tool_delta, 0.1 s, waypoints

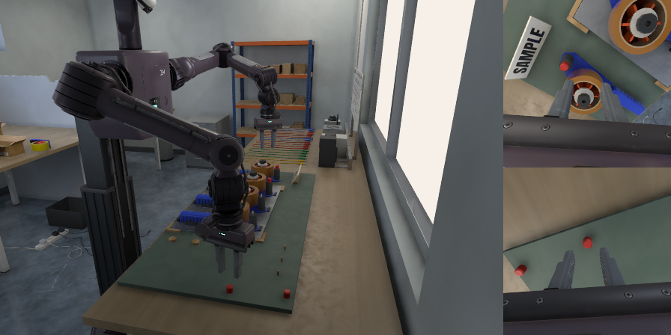R -56 477 660, 0 100 0, -89 0 46, 33. L 65 373 1377, 0 100 -1, -96 -1 -26, 36. Base. Camera 551, 0 32 95, 100 1 0

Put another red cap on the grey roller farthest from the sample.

R501501525501501499500 L500500500 B500499500
